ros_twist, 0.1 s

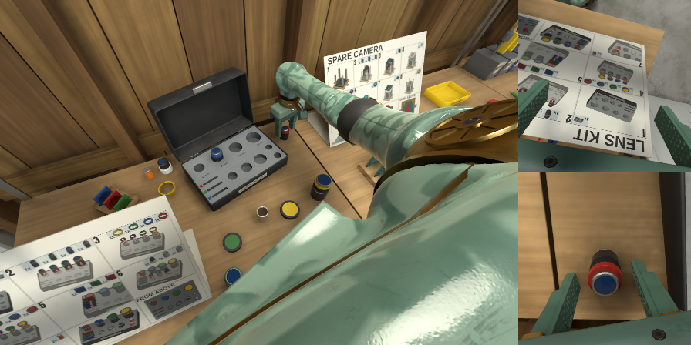R 484 -526 846, 0 -1 -100, 7 100 -1, 54. L 363 268 1127, 0 1 -100, 30 95 1, 110. Base. Head -42 55. Camera 94 -48 1445, 43 -38 -82, -67 -74 0

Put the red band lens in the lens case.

right_twist: {linear: {x: 0.004, y: -0.001, z: 0.004}, angular: {x: 0.00, y: 0.00, z: 0.00}}
right_gripper: {position: 0.014}
left_twist: {linear: {x: 0.000, y: 0.000, z: 0.000}, angular: {x: 0.00, y: 0.00, z: 0.00}}
left_gripper: {position: 0.110}
cmd_vel: {linear: {x: 0.000, y: 0.000}, angular: {z: 0.00}}
head: {pan: 0.00, tilt: 0.00}
